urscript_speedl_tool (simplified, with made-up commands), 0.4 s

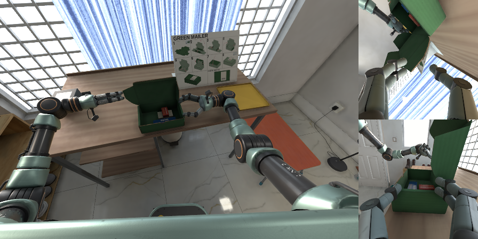R 22 479 455, -97 1 -23, -23 -12 97, 70, tips 0 -44 146, 12 43 147, -12 43 147. L -276 411 457, 85 18 49, -49 60 63, 46, tips 0 32 145, 12 -31 147, -12 -31 147. Base. Head -2 52. Camera 1337, 0 79 62, 100 0 0

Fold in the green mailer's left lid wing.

right: speedl(in_tool([0.000, 0.000, 0.000, 0.00, 0.00, 0.00]), a=5)
right: rq_move(106)
right: set_thumb([0.000, 0.000, 0.000])
right: set_index([0.000, 0.000, 0.000])
right: set_middle([0.000, 0.000, 0.000])
left: speedl(in_tool([0.000, -0.007, 0.015, 0.01, -0.01, 0.00]), a=5)
left: rq_move(160)
left: set_thumb([0.000, 0.000, 0.000])
left: set_index([0.000, 0.000, 0.000])
left: set_middle([0.000, 0.000, 0.000])
set_base([0.000, 0.000, 0.000])
set_head([0.00, 0.00])
